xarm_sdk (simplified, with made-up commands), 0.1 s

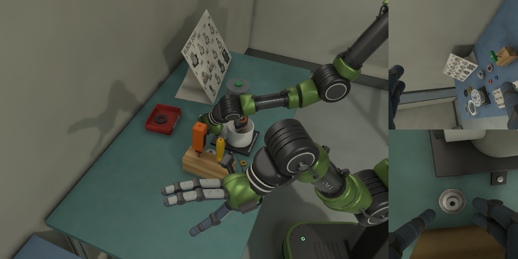R 638 -204 868, -2 0 -100, -92 40 2, 49, tips 0 -33 145, 12 34 146, -12 33 146. L 717 391 1312, 92 25 -32, -31 -8 -95, 126, tips 0 75 145, 12 -74 147, -12 -74 147. Base. Camera 696 751 1888, 1 -72 -70, -100 -1 0
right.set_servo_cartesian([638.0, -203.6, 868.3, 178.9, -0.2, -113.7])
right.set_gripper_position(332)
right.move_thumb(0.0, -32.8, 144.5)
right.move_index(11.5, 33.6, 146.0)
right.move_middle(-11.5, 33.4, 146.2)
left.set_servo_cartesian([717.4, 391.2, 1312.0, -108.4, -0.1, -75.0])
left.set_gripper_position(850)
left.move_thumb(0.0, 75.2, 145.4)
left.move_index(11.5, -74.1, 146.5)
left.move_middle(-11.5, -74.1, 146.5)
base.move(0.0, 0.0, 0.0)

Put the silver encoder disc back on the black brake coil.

right.set_servo_cartesian([637.9, -203.4, 852.3, 179.0, -0.2, -113.7])
right.set_gripper_position(289)
right.move_thumb(0.0, -30.6, 145.4)
right.move_index(11.5, 29.2, 146.2)
right.move_middle(-11.5, 29.0, 146.4)
left.set_servo_cartesian([717.3, 391.3, 1311.9, -108.5, 0.0, -75.0])
